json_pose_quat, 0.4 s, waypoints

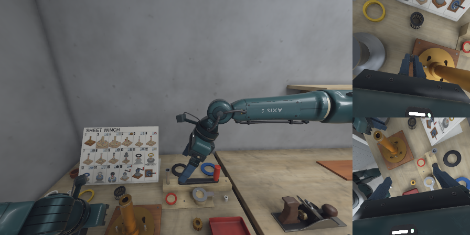R 416 -152 265, 19 39 -90, 90 -44 0, 110. L 440 139 103, 49 -11 -87, -21 -98 0, 11. Base. Head -18 19. Camera 118 -28 542, 90 -28 -33, -30 -95 0
{"right": {"position": [0.416, -0.152, 0.265], "rotation": [0.119, -0.828, -0.515, -0.187], "gripper": 0.110}, "left": {"position": [0.440, 0.139, 0.103], "rotation": [0.030, 0.961, -0.104, 0.256], "gripper": 0.011}, "base": [0.000, 0.000, 0.000], "head": [-0.306, 0.340]}

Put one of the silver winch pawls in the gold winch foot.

{"right": {"position": [0.415, -0.151, 0.265], "rotation": [0.117, -0.828, -0.515, -0.188]}, "left": {"position": [0.398, 0.140, 0.096], "rotation": [-0.001, 0.965, -0.002, 0.261], "gripper": 0.000}, "base": [-0.001, 0.000, 0.000]}
